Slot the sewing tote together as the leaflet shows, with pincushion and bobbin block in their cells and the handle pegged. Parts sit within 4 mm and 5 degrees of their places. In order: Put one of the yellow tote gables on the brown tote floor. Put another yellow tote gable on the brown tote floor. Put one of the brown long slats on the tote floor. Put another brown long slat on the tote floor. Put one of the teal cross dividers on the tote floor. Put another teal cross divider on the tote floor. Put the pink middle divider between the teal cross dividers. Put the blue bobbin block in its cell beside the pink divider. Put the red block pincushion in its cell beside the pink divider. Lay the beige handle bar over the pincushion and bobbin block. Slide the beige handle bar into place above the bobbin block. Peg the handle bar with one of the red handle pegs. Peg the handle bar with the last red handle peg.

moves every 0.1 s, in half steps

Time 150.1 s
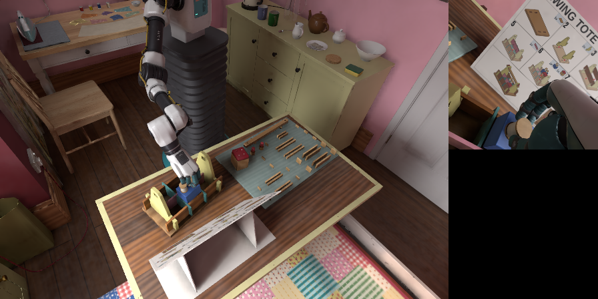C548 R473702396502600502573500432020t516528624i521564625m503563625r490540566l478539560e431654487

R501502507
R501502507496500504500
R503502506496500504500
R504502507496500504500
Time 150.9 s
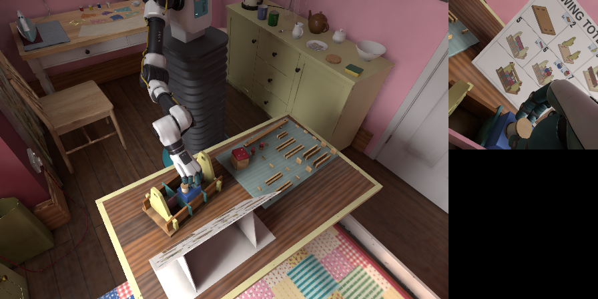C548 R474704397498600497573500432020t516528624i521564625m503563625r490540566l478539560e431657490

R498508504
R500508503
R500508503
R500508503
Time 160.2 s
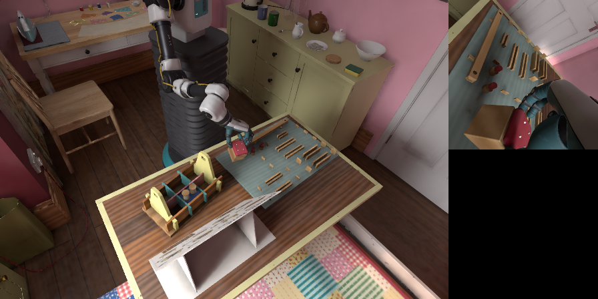C548 R518702443510596475593500537053t517512625i521580626m504579625r490540566l478539560e447671507

R471456411490530501500i498496498m504500502
R469460400490532501500i498494498
R468464401490534501500i499492498m500499499
R468464401490534501500i500490499m497497498
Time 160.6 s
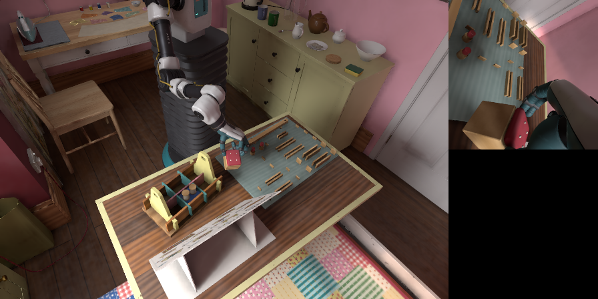C548 R511695422503595468599503516053t517512625i520579624m506580626r490540566l478539560e447665499

R467464404489534500500
R463462403487534501500
R453462412487534501500i502499501m499501500
R439460426487536501500i503499502
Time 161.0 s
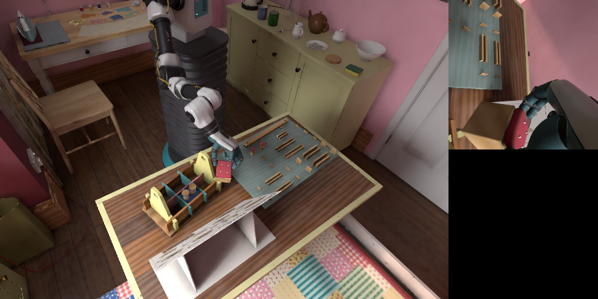C548 R503688403494592461600504492052t517513625i522580625m503579625r490540566l478539560e448657492

R422460447487536501500i502497502m500502501
R408462469487536501500i500493501m501500501
R397462484489536502500i498489499m501499500
R393464491490534501500i497490498
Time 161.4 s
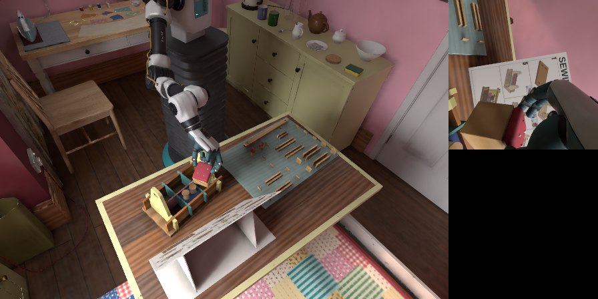C548 R484682396483589458595503468052t517513625i522579627m504579626r490540566l478539560e436658491

R395464494490534501500
R394466495490534501500
R395472497490532501500
R394486495490532501500
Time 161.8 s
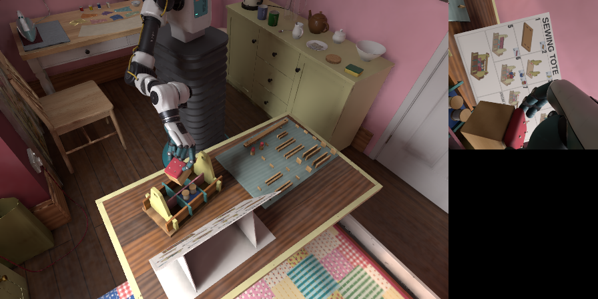C548 R462676395473586457585500447052t517512625i520579626m504579625r490540566l478539560e416656492

R410516497491528503500
R436556500494520500500
R466582502497512500500
R487588501
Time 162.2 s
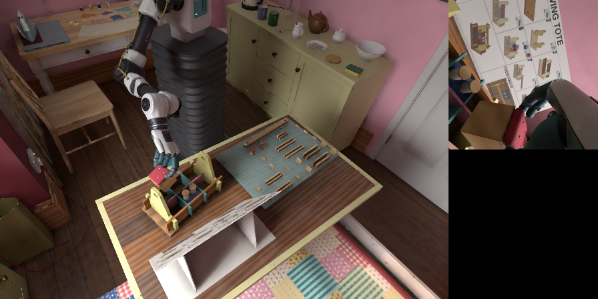C548 R450688394467585458577498437052t517512625i520579626m504579625r490540566l478539560e405656496

R499576501
R503560503
R501536504
R500514503
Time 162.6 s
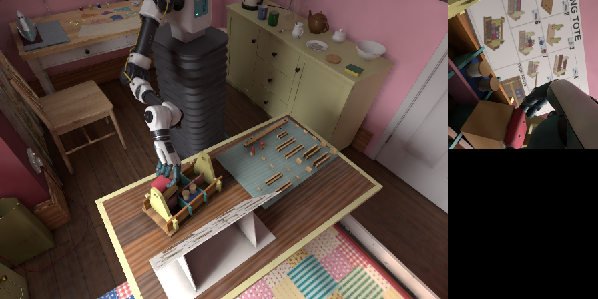C548 R450699394467584458577498436052t517512625i520579626m504579625r490540566l478539560e409662499

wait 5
R500494503
hold
hold
hold
